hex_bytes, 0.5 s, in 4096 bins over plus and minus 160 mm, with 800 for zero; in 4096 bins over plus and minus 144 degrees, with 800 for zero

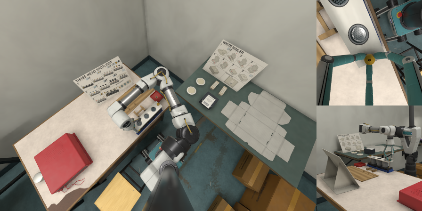R -199 860 134, 0 100 0, -14 0 -99, 20, tips 0 -16 199, 15 9 200, -14 8 199. Base. Camera 986, 0 93 36, 100 0 0

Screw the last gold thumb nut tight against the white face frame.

8008017FF7FF8026CDD418007A180B85282F8127A6834810800800800
